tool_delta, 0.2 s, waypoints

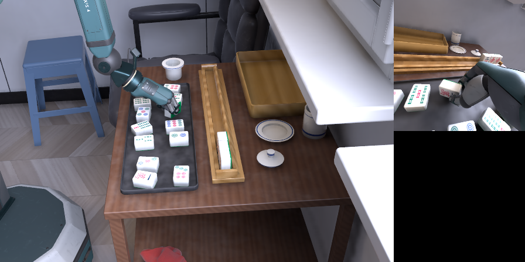R -100 742 1125, 25 89 37, 83 -1 -55, 12, tips 15 27 124, 16 64 125, 6 44 67. Camera 779, -2 59 81, 100 3 0

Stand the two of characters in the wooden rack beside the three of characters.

R507505489512468467488t501506499i500495499m500500500
